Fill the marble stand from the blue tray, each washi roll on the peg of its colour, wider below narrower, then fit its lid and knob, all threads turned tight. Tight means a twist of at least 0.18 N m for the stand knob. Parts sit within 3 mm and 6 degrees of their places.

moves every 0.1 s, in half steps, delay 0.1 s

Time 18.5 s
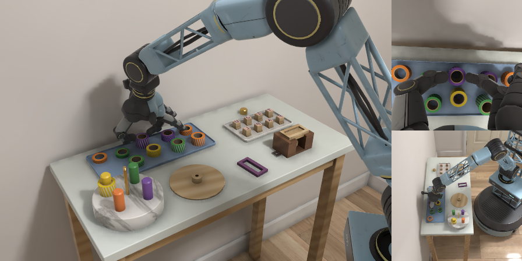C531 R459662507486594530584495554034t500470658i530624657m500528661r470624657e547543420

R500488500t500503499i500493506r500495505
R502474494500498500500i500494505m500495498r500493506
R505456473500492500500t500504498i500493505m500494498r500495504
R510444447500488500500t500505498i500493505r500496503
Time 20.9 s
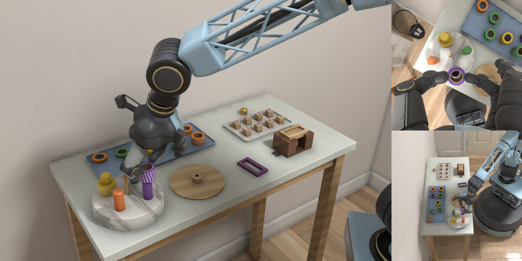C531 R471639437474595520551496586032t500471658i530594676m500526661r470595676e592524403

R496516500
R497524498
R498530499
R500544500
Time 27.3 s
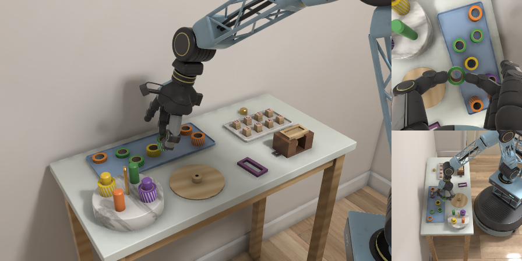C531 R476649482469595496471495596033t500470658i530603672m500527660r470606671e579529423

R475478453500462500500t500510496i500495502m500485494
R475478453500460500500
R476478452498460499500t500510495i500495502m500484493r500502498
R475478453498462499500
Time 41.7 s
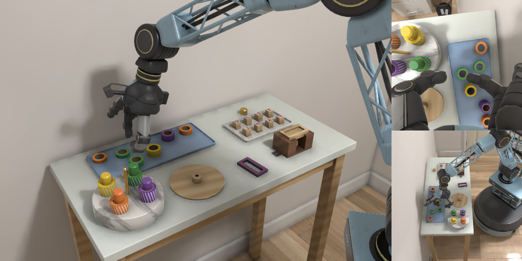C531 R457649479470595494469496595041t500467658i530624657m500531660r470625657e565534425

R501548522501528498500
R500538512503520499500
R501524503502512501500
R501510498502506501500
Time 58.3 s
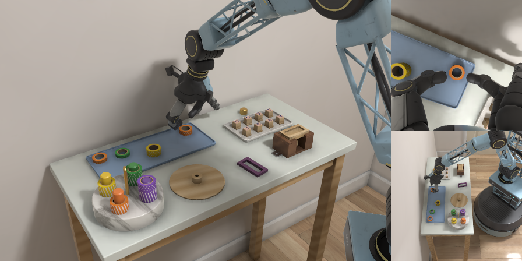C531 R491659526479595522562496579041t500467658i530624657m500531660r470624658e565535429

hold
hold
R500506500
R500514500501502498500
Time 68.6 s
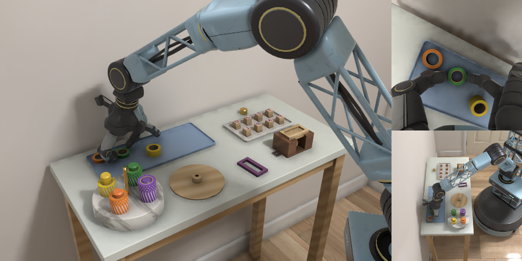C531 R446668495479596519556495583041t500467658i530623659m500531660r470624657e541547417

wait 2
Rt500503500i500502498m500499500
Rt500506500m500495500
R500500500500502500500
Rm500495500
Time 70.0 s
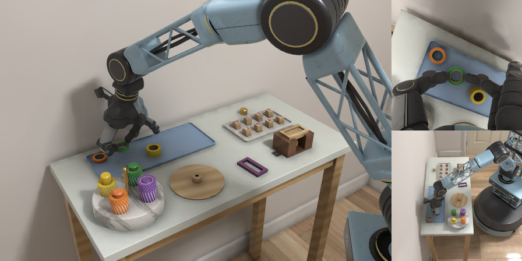C531 R448656489480596520559495580033t500470658i530614666m500526660r470614665e549541411

R531452410501506498500t500510496i500495503m500485494r500492505
R533458407500506500500i500493505r500492505
R534464405498506499500i500492505r500492505
R533470407499506497500m500485493r500492504
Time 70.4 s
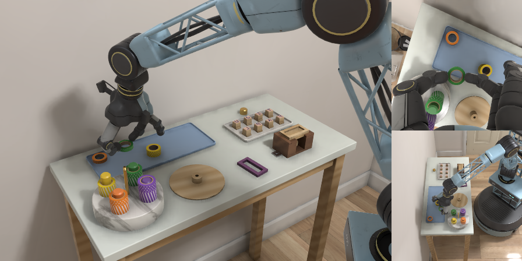C531 R454646470480596522563495578033t500470658i530608670m500527660r470605671e562534401

R529478417499506497500i500499501r500493504
R524488428i500498501r500494503e547482497
R516500456i500499500e529488507
R509508478500502500500i500501499r500497501e510496504
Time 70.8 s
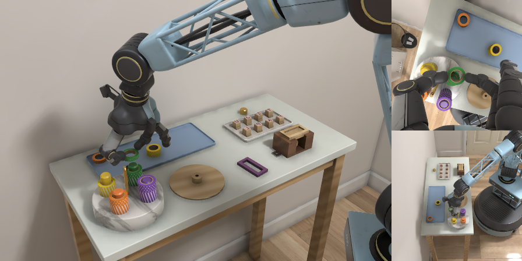C531 R460642454482596522565495576033t500470658i530603674m500527660r470597676e572530399

Ri500499500
Ri500497501
R502500501498500499500
Ri500496502
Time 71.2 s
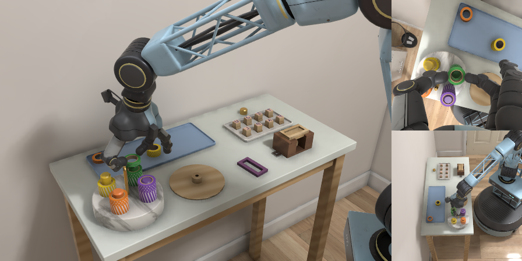C531 R461643452482596523566495575033t500470658i530600674m500527660r470594676e572530399

R500502500i500496502
R500506500
R503512499
R503516499
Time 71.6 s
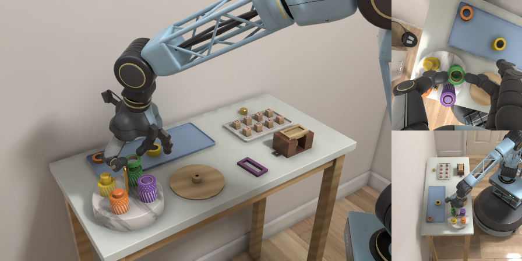C531 R461644452482596522566495575033t500470658i530596676m500527660r470594676e572530399

R502516501
R500516500
R500514500
R500508500
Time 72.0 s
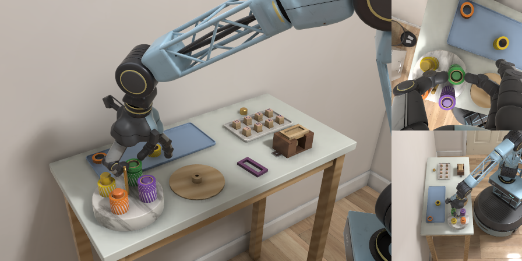C531 R461648452482596522566495575033t500470658i530596676m500527660r470594676e570530398

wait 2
Rt500505498m500492497
Rt500499500m500499500
R500502500501498498500m500501500
Rt500499500
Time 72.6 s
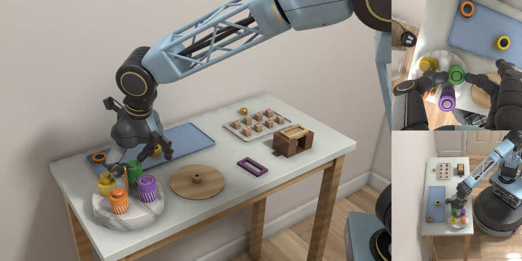C531 R461648452482596522566495575033t500470658i530596676m500526660r470594676e570531398

R499492502t500498500m500502500
R494484506m500502500
R476486527t500497500i500508496m500504500r500509496
R457498549498500499500i500517490r500517491
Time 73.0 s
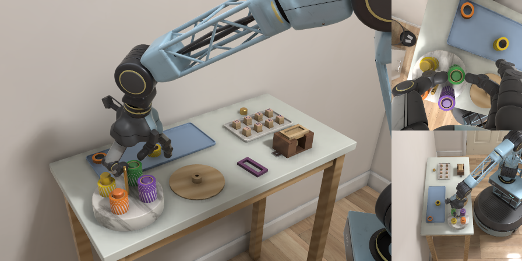C531 R460646453483596522565494576036t500469658i530596676m500528660r470594676e569531399

R443512568497498498500i500522486r500520488
R439518575r500516489
R436522578497500501500i500513490r500514489
R437522576497500501500i500508494r500510492
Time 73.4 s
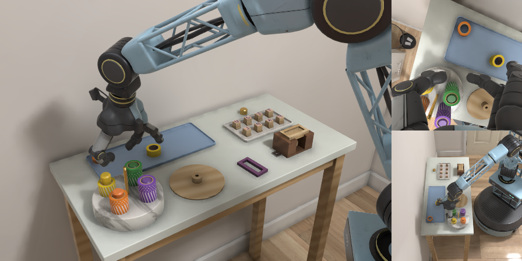C531 R448649467484597520564494576041t500467658i530617663m500531660r470615664e552539404

R437524576497498501500i500506495r500507495
R440528573498498499500r500504497
R446530563498500499500
R460530548i500503497
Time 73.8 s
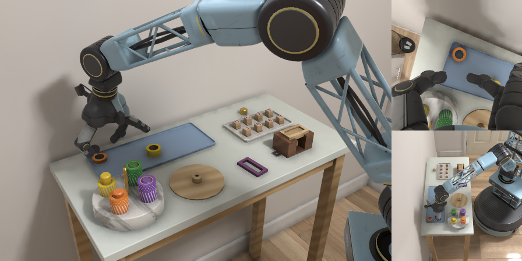C531 R435654483486597518564495577041t500467658i530622659m500531660r470625657e537550414

R476524530499500502500r500502498
R489518514
R496510502
R500504500
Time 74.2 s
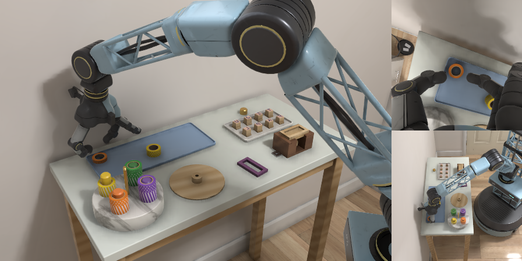C531 R430659489485597517564496577041t500467658i530622659m500531660r470622659e533554417

hold
hold
R500508500
R500518500
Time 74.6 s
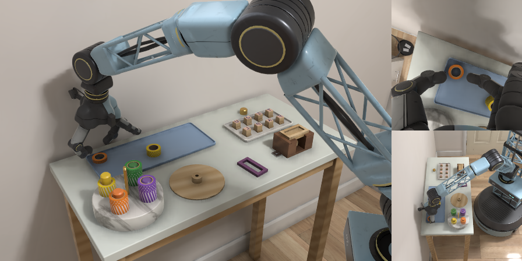C531 R431660489485597517564496577041t500467658i530622659m500531660r470623659e533554417

R500528500
R500532500
R502528501
R502518501
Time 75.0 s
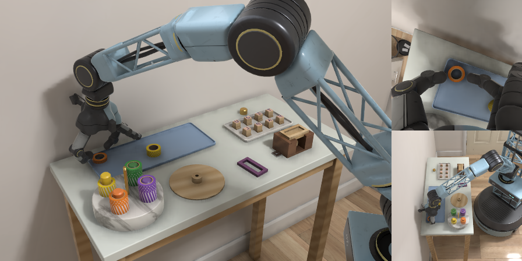C531 R430666489485597517564496577041t500467658i530622659m500531660r470623659e531555417

R500508500
hold
hold
hold
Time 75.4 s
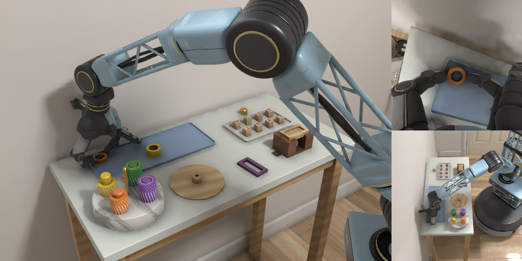C531 R430667489485597517564496577041t500467658i530622659m500531660r470623659e530556417

R502500501500498500500t500504500i500502498m500496500r500502498
Rt500506500m500495500
Rm500495500
R500500500500498500500t500504500i500503497m500495500
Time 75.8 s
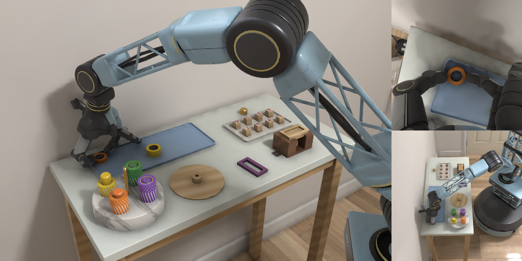C531 R431667489485597517563496577034t500471658i530621660m500528660r470622660e531556418

R500500500t500500499m500497498
R500498500t500501498i500501499m500494497r500501499
R500488500500498500500t500503498i500499500m500493497r500499501
R502472497500496500500i500498501m500493498r500498502
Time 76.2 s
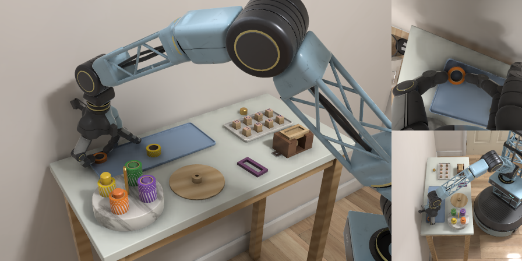C531 R431666489485597517562496578034t500470658i530619662m500527660r470620661e531555418

R509454478500488500500t500505498i500498501r500497502
R518442452500480500500i500500499m500492497r500496503
R530440429500472500500t500506498i500501499m500491497
R535446418498466499500t500507498i500502498m500490496r500494505
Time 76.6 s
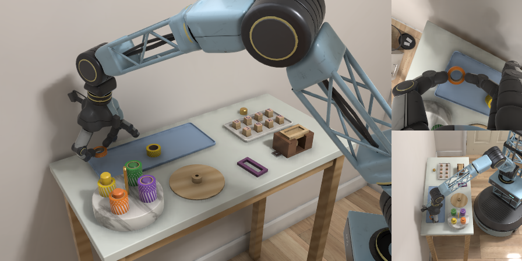C531 R434656480482597515551496586033t500470658i530611668m500526660r470617664e540547414

R537452415498462499500t500507497i500502498m500489495r500493505
R535458418498462499500
R532462419498464499500t500508496i500503498m500487494r500498501
R531464425498464499500t500509496i500503498m500486494r500497502
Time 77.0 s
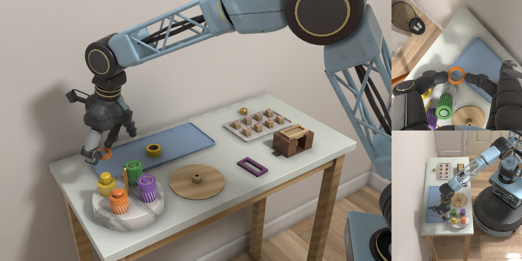C531 R441646462479597509526496597033t500470658i530608670m500526660r470610669e555538410

R530464429500462500500r500495503
R529466431498462499500t500510496i500501499m500485494r500494504
R528470433498462499500
R526472436498464499500i500499500m500484493r500496502
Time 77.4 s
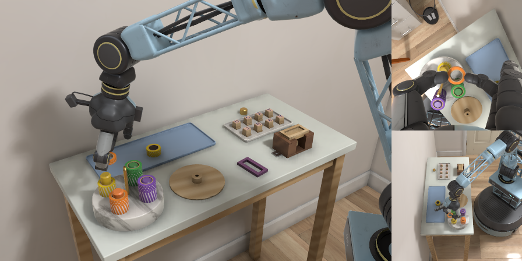C531 R448639447477597503498496600033t500470658i530607671m500527661r470605672e566532409

R528476437498464499500
R525484438498462499500
R524496439498462499500t500510495r500496502
R523510446498464499500
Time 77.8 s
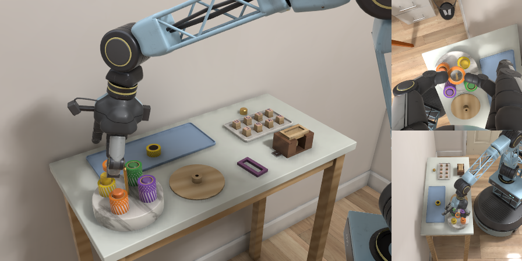C531 R453636433477597497471496595033t500470658i530602674m500527661r470601673e574529408

R518526460498466499500
R511536476500470500500r500497501
R505534489500480500500
R502522497498488499500
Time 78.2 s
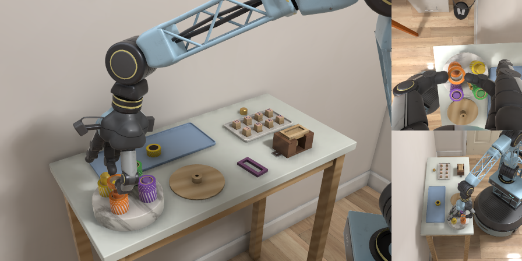C531 R456642427479597492451496587033t500470658i530602674m500527661r470597675e574529408

R501510498498494499500i500506496r500498501
hold
hold
hold
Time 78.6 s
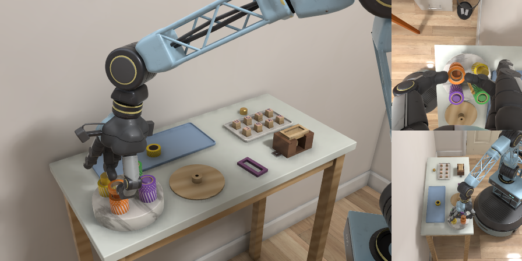C531 R456643426480597491449497586033t500470658i530602674m500527661r470595676e573529408

R499504502
R499510502
R499516502
R499518502
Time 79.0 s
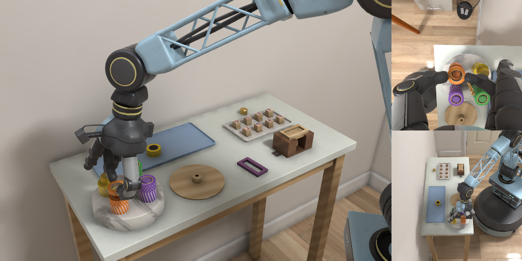C531 R456645427480597491449497586033t500470658i530603674m500527661r470595676e573530409

R500516500
R500514500
hold
hold
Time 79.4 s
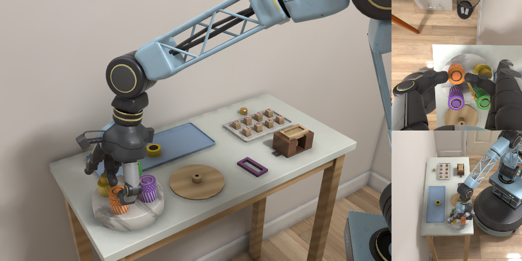C531 R456648427480597491449497586033t500470658i530603674m500527661r470595676e571530409

hold
Rt500508497i500504497m500488495
Rt500503499i500502499m500496499
Rt500499500i500501500m500501500
R500498500500502500500
R500486500t500498500
R501470503499504502500t500498500i500503498m500503500r500504498
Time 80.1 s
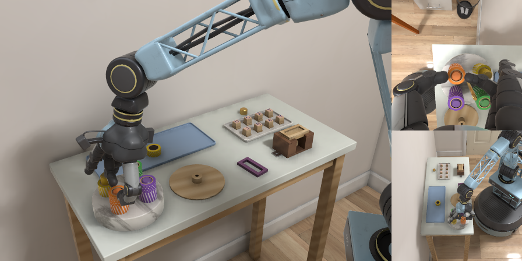C531 R456648427480597491449497586034t500470658i530603674m500527661r470595676e572530409

R504444517501512503500t500497500i500512492m500504500r500516491
R508430536501520503500i500516488r500517491
R514448568500524504500i500515489r500516490
R517482596500524504500r500515489
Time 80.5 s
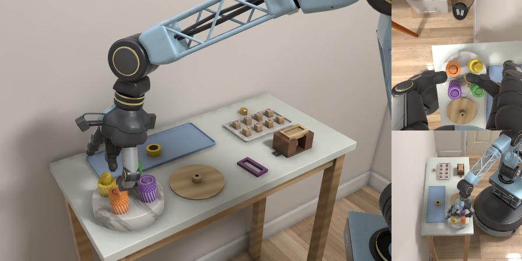C531 R457636432476597494459496591040t500467658i530614666m500531661r470610668e578528409

R519512609500524504500i500507494m500500499r500511491
R518530606500526504500i500504496r500509493
R517538603500526504500r500505496
R519540604501526506500i500504496
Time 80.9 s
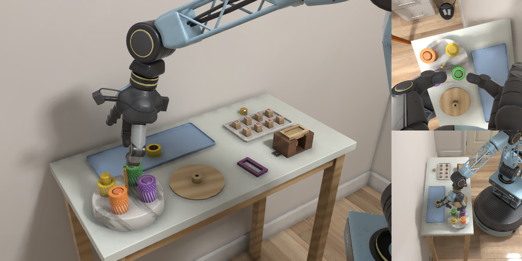C531 R460639455473596497476496597041t500467658i530621660m500531660r470623658e577528413

R519540604501526506500i500503497
R519540604501526506500
R519540604501526506500
R520542600501526506500i500503497
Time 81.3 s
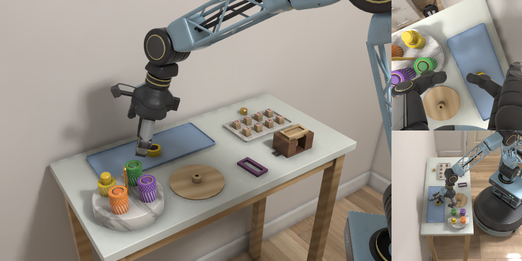C531 R465648477469595503495495600041t500467658i530619662m500531660r470625657e572531419

R515546588500524504500i500503497
R513544570501520503500i500503497
R507534545501514503500i500503497
R505524522502508501500i500503497
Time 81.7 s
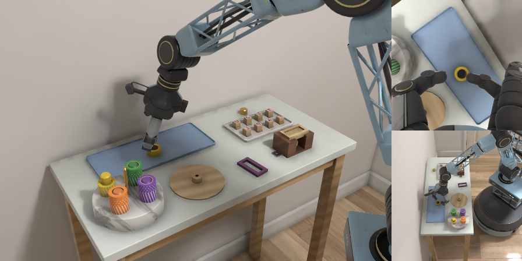C531 R468657494468594508512496599041t500467658i530617663m500531660r470625657e567534425

R502512508i500504496
hold
Ri500506495
hold
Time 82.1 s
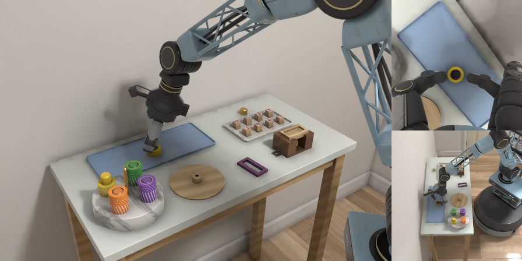C531 R468659496467594509514495599041t500467658i530615665m500531660r470625657e566534425

R500502500
R501512498i500505496
R501524498499502502500i500505496
R500528500i500505496
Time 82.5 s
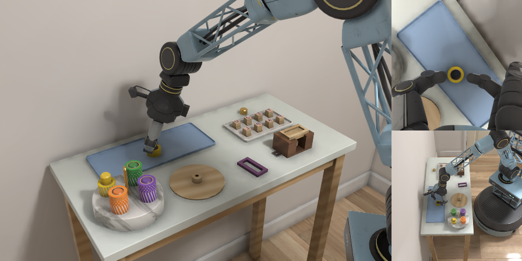C531 R468661496467594509514495599041t500467658i530619662m500531660r470625657e565534425

R500524500i500504496
R501514498i500503497
hold
hold
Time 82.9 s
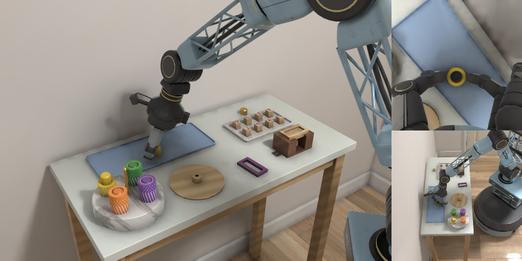C531 R468665496467594509515496599041t500467658i530624658m500531660r470625657e564535426

hold
Rt500503500m500498500
Rt500506500m500495500
R499500502500502500500
Rm500495500
R500500500t500500499m500498499
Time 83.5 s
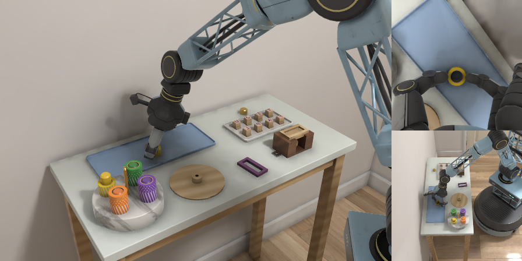C531 R468665496467594509515496599034t500471658i530624657m500528660r470625657e564535426

R501498498500502500500t500501498i500496503m500495498r500498502
R501488498t500502498i500493506m500494498r500496503
R499472497i500493506r500495504
R494446484t500504499i500494505m500494498r500495504
